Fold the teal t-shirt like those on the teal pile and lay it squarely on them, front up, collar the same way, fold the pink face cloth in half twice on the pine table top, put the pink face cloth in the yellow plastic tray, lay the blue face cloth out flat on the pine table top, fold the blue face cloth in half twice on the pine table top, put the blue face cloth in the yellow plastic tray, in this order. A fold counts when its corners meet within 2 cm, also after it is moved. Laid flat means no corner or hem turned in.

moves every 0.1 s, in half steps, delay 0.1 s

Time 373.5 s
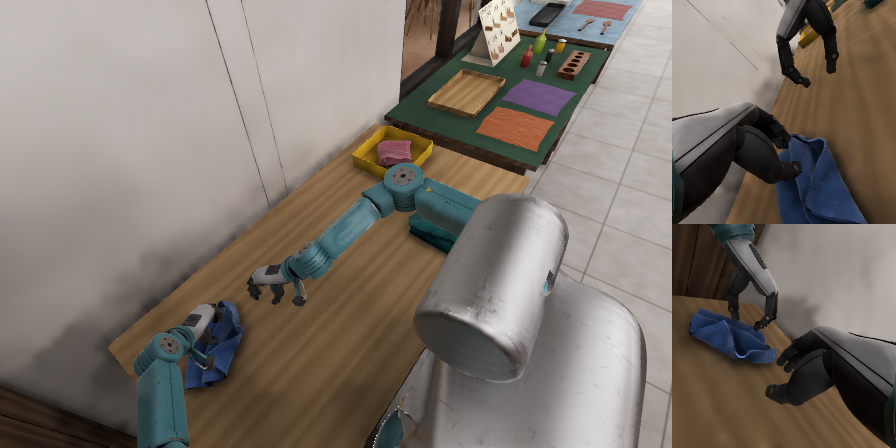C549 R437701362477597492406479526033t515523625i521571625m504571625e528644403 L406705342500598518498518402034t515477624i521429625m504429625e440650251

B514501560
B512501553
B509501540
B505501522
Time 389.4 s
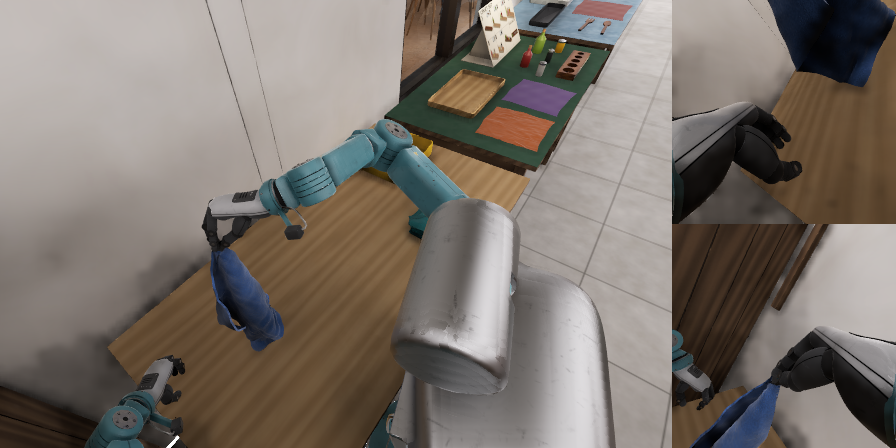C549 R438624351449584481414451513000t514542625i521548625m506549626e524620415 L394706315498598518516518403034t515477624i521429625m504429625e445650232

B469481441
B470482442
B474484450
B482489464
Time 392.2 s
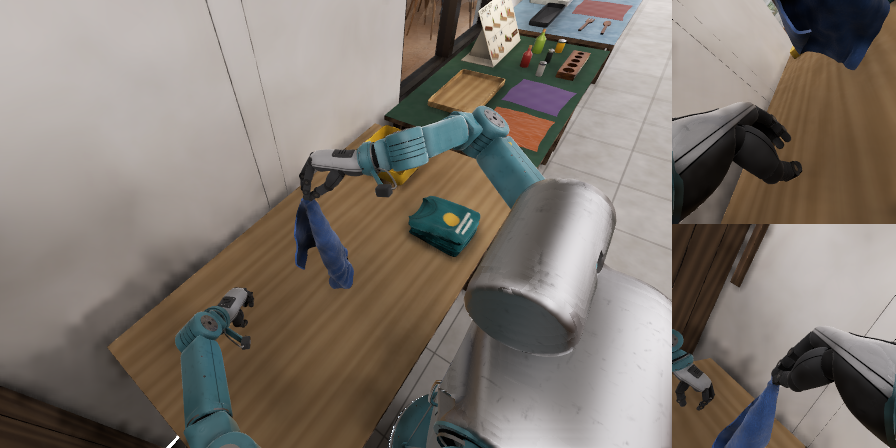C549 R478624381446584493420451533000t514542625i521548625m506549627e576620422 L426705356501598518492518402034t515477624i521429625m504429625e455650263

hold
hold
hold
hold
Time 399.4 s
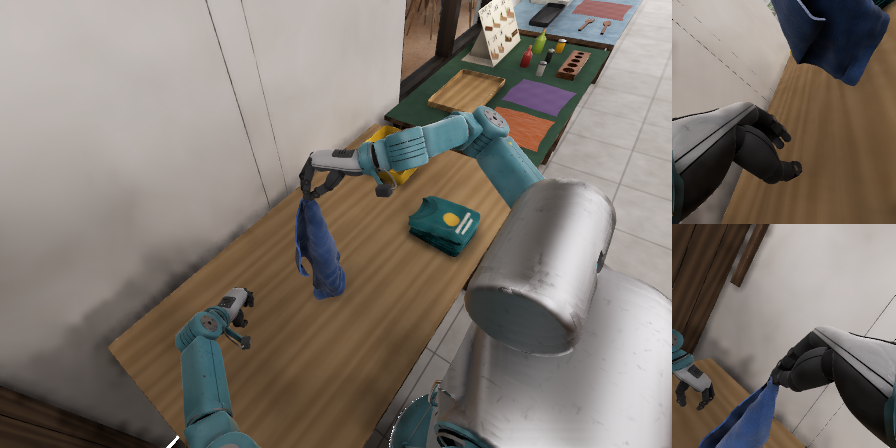C549 R478624381446584493420451533000t514542625i521548625m506549627e576620422 L426705356501598518492518402034t515477624i521429625m504429625e455650263

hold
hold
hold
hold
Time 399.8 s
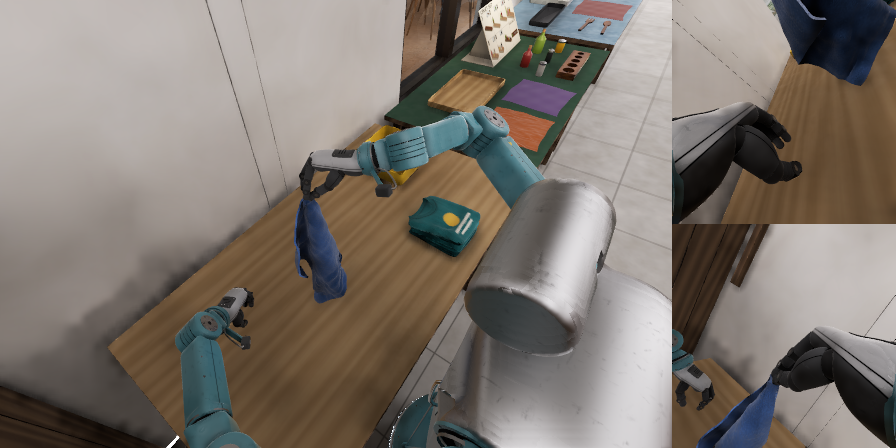C549 R477624381446584493420451533000t514542625i521548625m506549627e576620422 L426705356501598518492518402034t515477624i521429625m504429625e455650263

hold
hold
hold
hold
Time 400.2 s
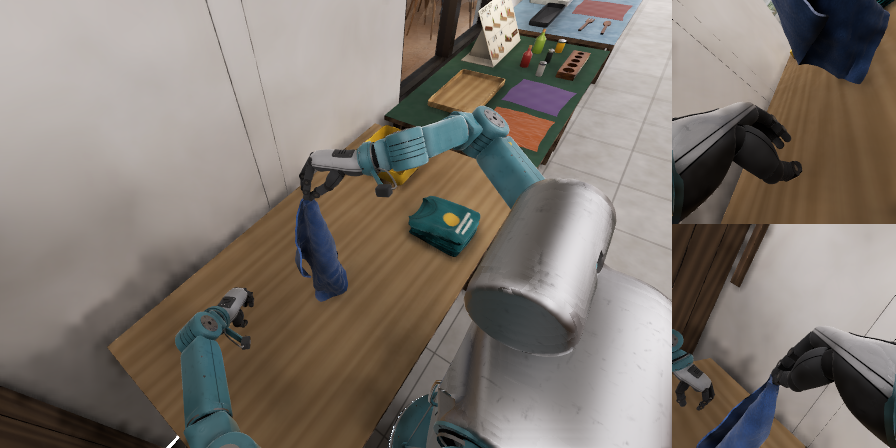C549 R478624381446584493420451533000t514542625i521548625m506549627e576620422 L426705356501598518492518402034t515477624i521429625m504429625e455650263

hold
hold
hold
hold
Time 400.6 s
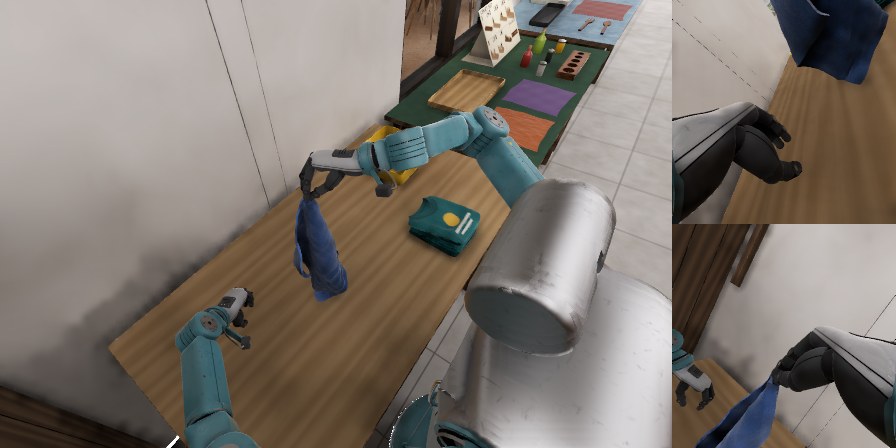C549 R478624381446584493420451533000t514542625i521548625m506549627e576620422 L426705356501598518492518402034t515477624i521429625m504429625e455650263

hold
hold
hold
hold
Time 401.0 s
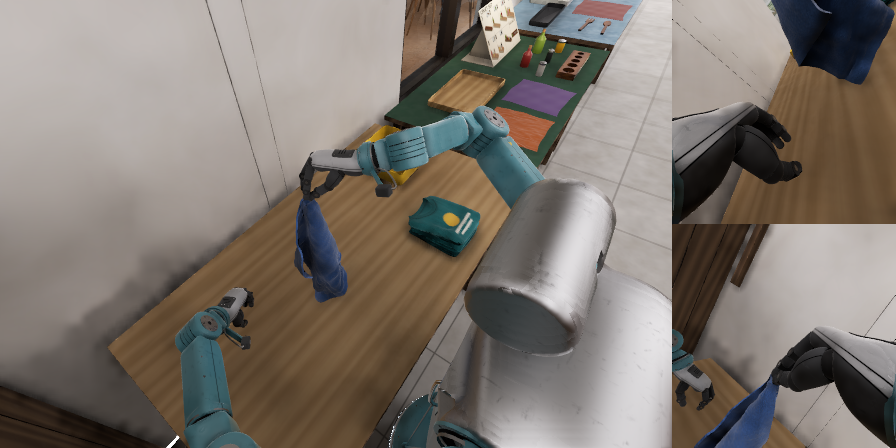C549 R478624381446584493420451533000t514542625i521548625m506549627e576620422 L426705356501598518492518402034t515477624i521429625m504429625e455650263

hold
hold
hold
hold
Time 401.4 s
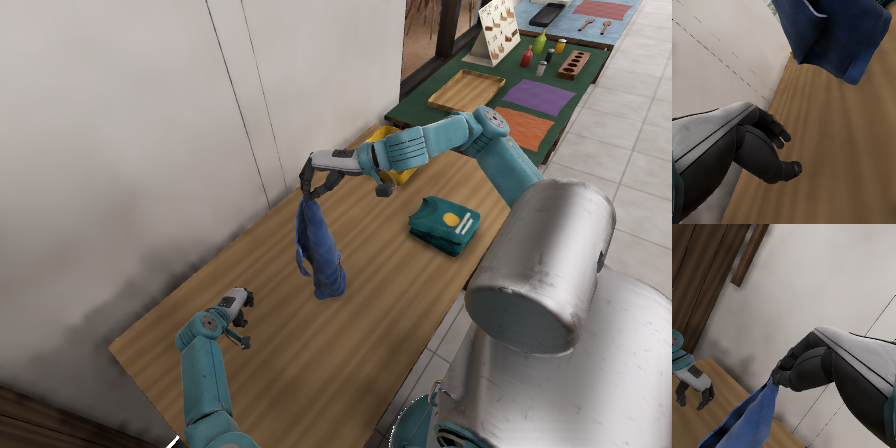C549 R477624381446584493420451533000t514542625i521548625m506549627e576620422 L426705356501598518492518402034t515477624i521429625m504429625e455650263

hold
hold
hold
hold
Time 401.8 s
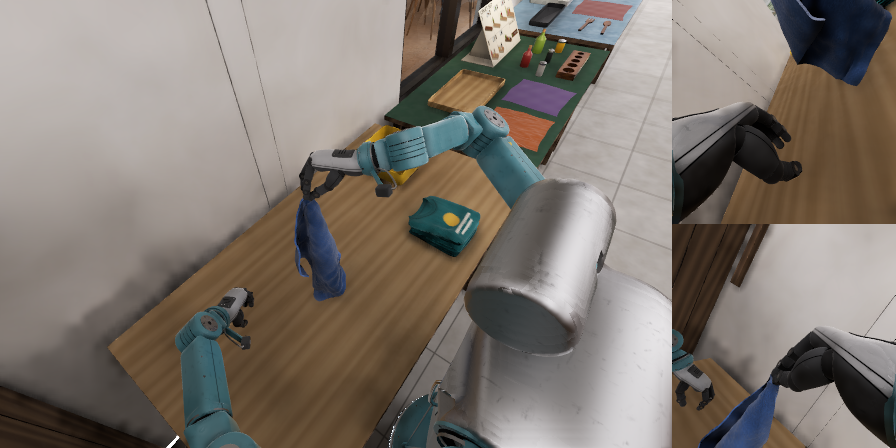C549 R478624381446584493420451533000t514542625i521548625m506549627e576620422 L426705356501598518492518402034t515477624i521429625m504429625e455650263

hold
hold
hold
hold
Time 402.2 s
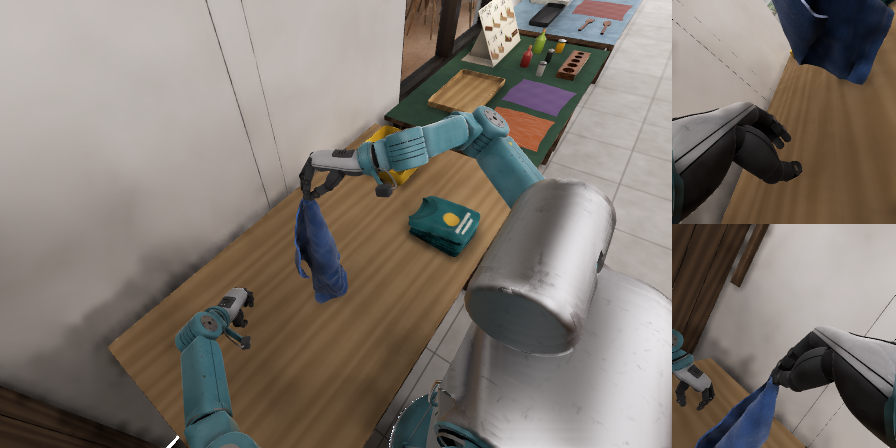C549 R478624381446584493420451533000t514542625i521548625m506549627e576620422 L426705356501598518492518402034t515477624i521429625m504429625e455650263

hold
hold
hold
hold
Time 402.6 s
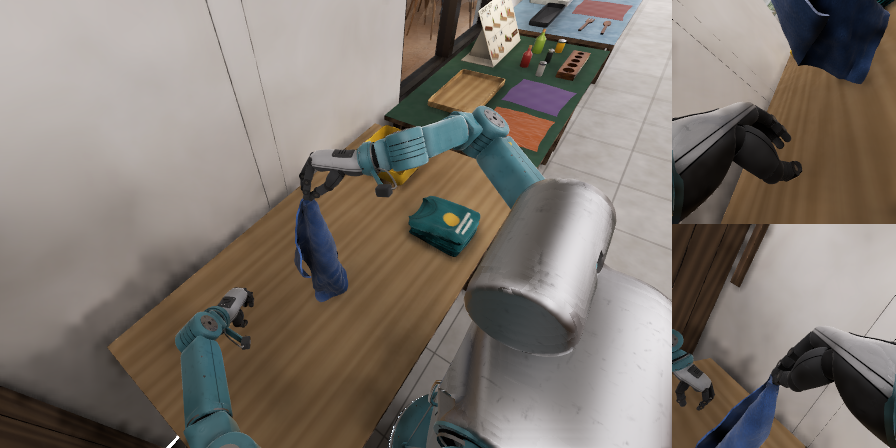C549 R477624381446584493420451533000t514542625i521548625m506549627e576620422 L426705356501598518492518402034t515477624i521429625m504429625e455650263

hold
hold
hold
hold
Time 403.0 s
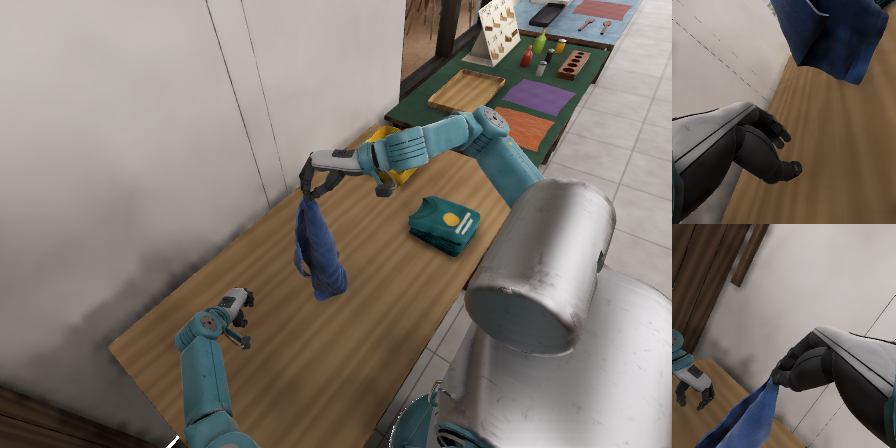C549 R477624381446584493420451533000t514542625i521548625m506549627e576620422 L426705356501598518492518402034t515477624i521429625m504429625e455650263

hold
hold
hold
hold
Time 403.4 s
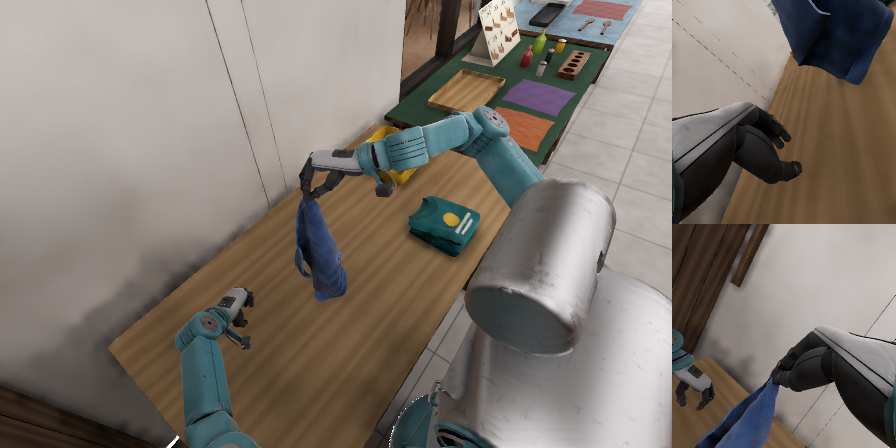C549 R477624381446584493420451533000t514542625i521548625m506549627e576620422 L426705356501598518492518402034t515477624i521429625m504429625e455650263

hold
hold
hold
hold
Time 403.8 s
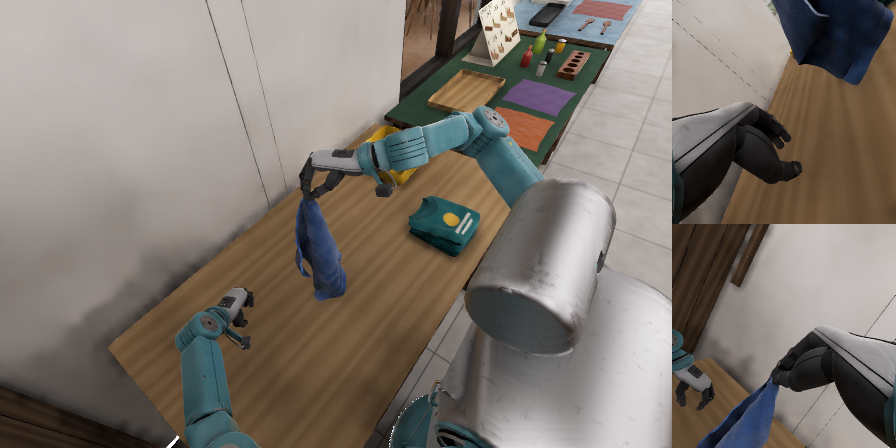C549 R477624381446584493420451533000t514542625i521548625m506549627e576620422 L426705356501598518492518402034t515477624i521429625m504429625e455650263

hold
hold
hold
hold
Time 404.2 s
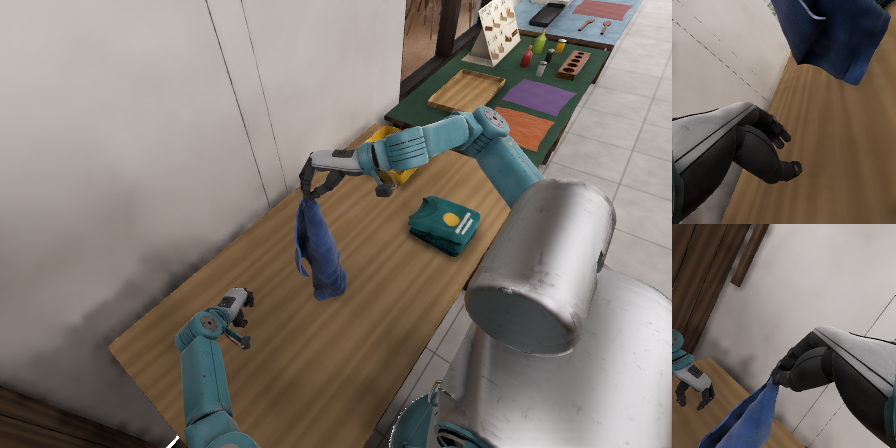C549 R477624381446584493420451533000t514542625i521548625m506549627e576620422 L426705356501598518492518402034t515477624i521429625m504429625e455650263

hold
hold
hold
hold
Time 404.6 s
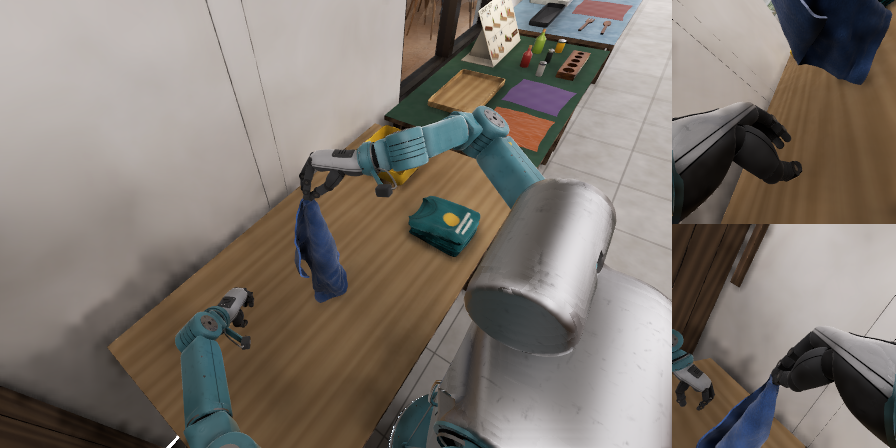C549 R477624381446584493420451533000t514542625i521548625m506549627e576620422 L426705356501598518492518402034t515477624i521429625m504429625e455650263

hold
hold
L507494492508490494500t500506500i500494500m500493500
L516488485516480488500t500512500i500488500m500488500
L521486482519476486500t500514500i500487500m500487500
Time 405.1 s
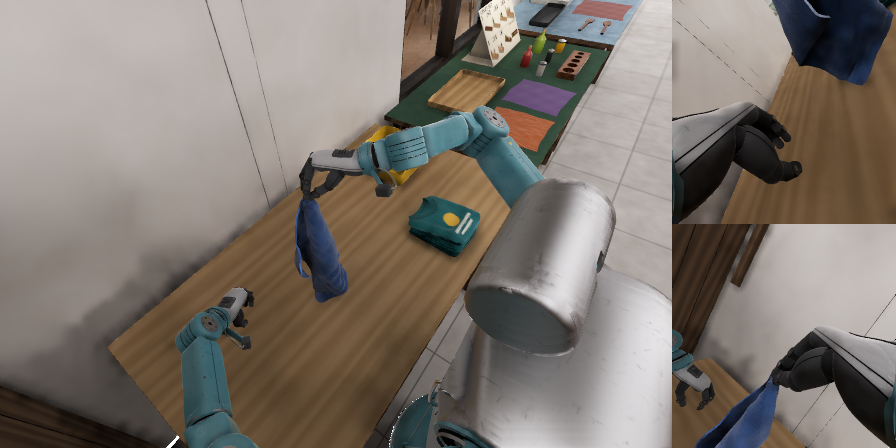C549 R477624381446584493420451533000t514542625i521548625m506549627e576620422 L427705356502598520495520402036t515478624i521428625m504428625e455650261

L521486485520478483500
L519488486520478483500t500505500m500496500
L520490487518478481500
L520490487518478481500
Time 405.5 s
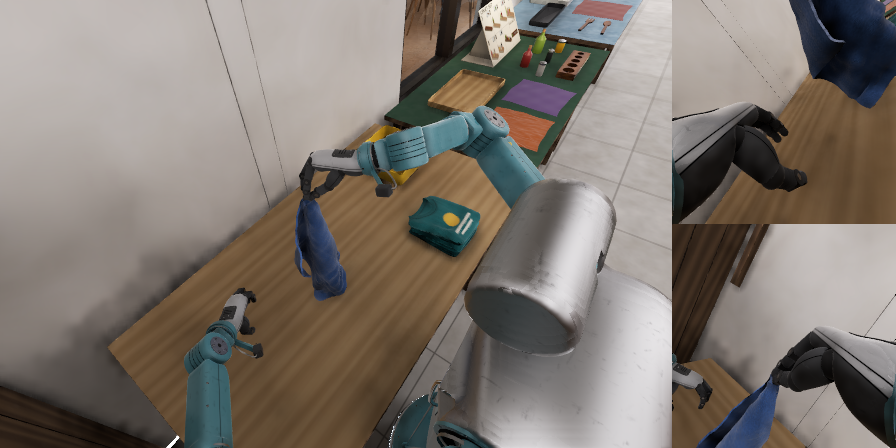C549 R477624381446584493420451533000t514542625i521548625m506549627e576620422 L431702353509593534515533407062t515492624i521415625m504415625e455651249

L519490488517480480500
L519492488515482479500
L517494490516482478500
L518496491516482478500
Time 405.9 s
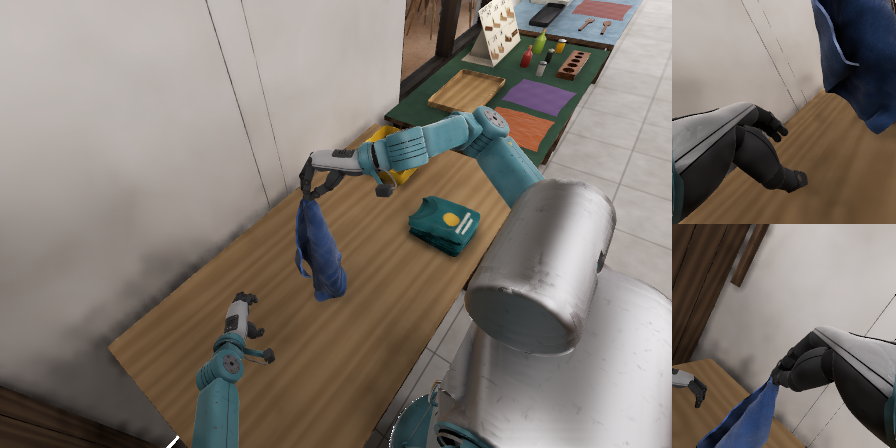C549 R477624381446584493420451533000t514542625i521548625m506549627e576620422 L436699350516587548534540415063t515492624i521415625m504415625e457651241

L518498494515484476500
L519496496514484475500
L520498497514484475500
L519496498514486475500
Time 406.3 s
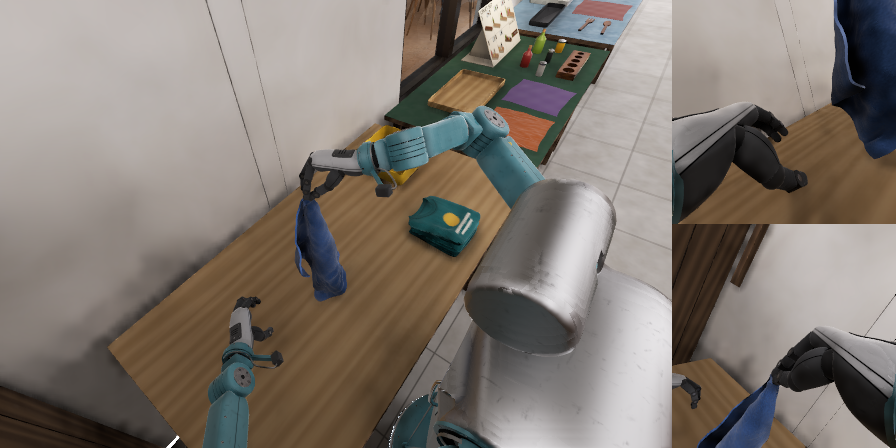C549 R477624381446584493420451533000t514542625i521548625m506549627e576620422 L440698349523577559552542425063t515492624i521415625m504415625e458651237

L520498500515488474500
L521498502515488474500
L521500502513488473500
L522498503513488473500
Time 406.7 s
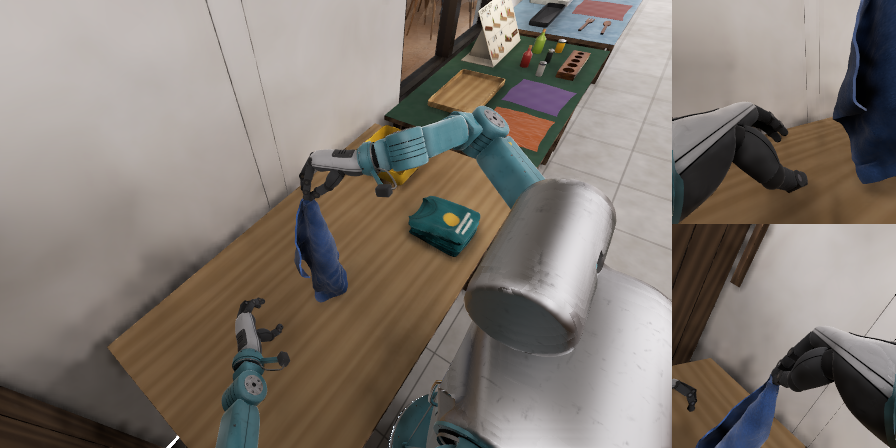C549 R477624381446584493420451533000t514542625i521548625m506549627e576620422 L444697350531565570567538436063t515492624i521415625m504415625e459655234

L522500506513490473500e510530493
L522502506514492472500e512538493
L520502507513492473500e512534496
L514500505507496482500e507520500
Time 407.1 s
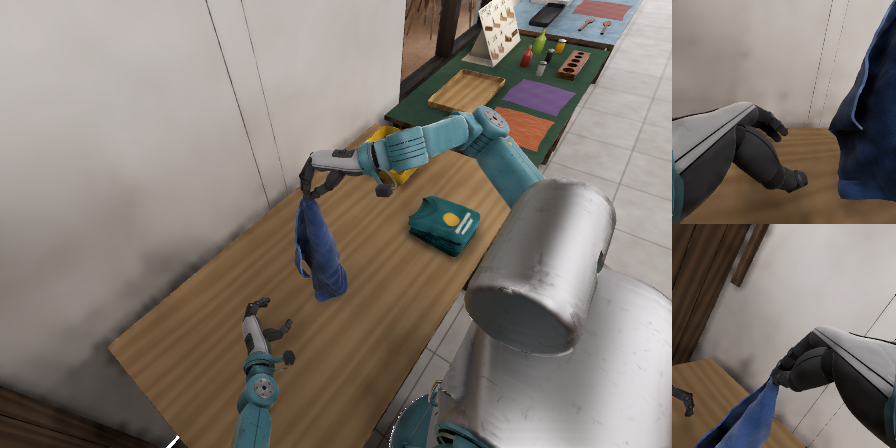C549 R477624381446584493420451533000t514542625i521548625m506549627e576620422 L449697351537551578578529444063t515492624i521415625m504415625e461660233

hold
hold
hold
R500500500499510498500 L503490508502498496500t500493500i500506500m500505500
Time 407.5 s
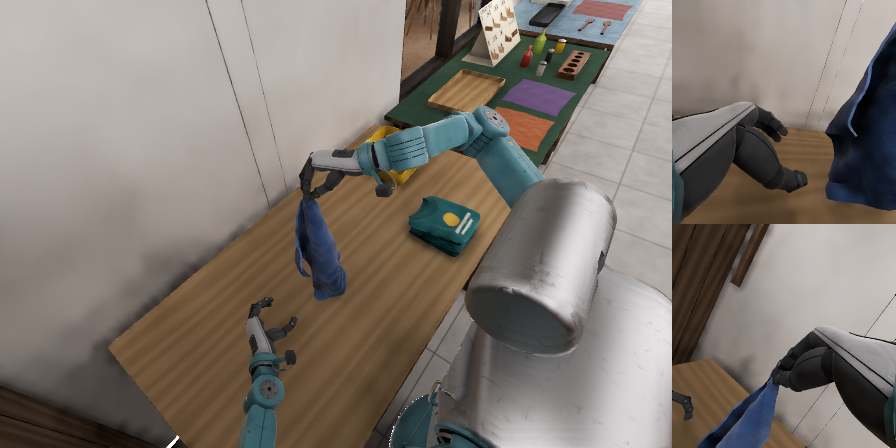C549 R477624381446584493420451533000t514542625i521548625m506549627e576620422 L451697352539545580581524447063t515492624i521415625m504415625e462662232

R500498497500520497500 L507482512501494492500
R499498496500524497500 L507478512501494492500m500505500
R499500498500524497500 L507480512501494492500t501495500i500503500m500501500
R499500498500524497500 L507480512500494490500t500499500i500501500m500501500
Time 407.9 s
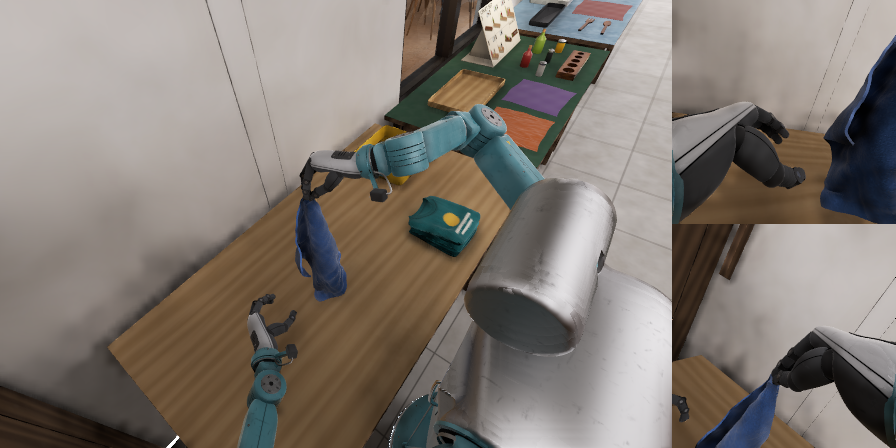C549 R477624380447584499423452542000t514542625i521548625m506549627e572618420 L452693354539543582584521449052t515486624i521420625m504419625e460658234

R500500497500524497500 L507478512500494490500
R500500497500524497500 L507478512500494490500
R500500497502524499500 L507480512500494490500t500501500
R499500498500524500500 L507480512501496492500
